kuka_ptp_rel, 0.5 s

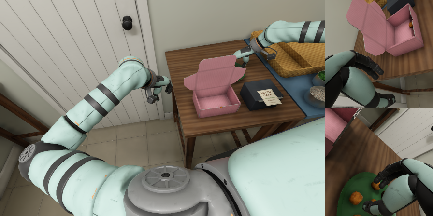R joints 62 68 -68 88 116 -47 -26, 547 -254 80, 6 -2 -100, 50 86 1, 37, tips 12 15 104, 18 64 105, 3 64 105. L joints 51 62 -42 119 95 -73 15, 450 142 153, 8 4 -100, -42 91 0, 40, tips 12 -13 104, 18 -65 105, 4 -66 105. Torso joints 256. Base. Camera 50 226 614, 59 -11 -80, -30 -95 -9

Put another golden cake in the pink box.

R: PTP_REL {A1 -0.59, A2 -1.28, A3 -0.23, A4 -1.38, A5 -0.96, A6 0.41, A7 -0.53}
R: GRIP(36.9)
L: PTP_REL {A1 0.03, A2 -0.07, A3 -0.02, A4 -0.16, A5 0.05, A6 0.00, A7 -0.11}
